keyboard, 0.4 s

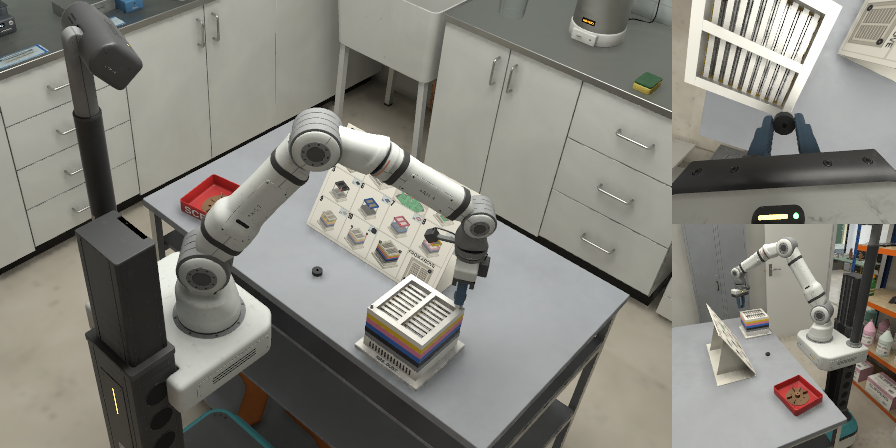R 346 1254 1250, 0 100 0, 26 0 97, 27. Base. Camera 2283, 4 65 76, 100 -6 0

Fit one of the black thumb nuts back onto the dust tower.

> d4 f7 s1 x10
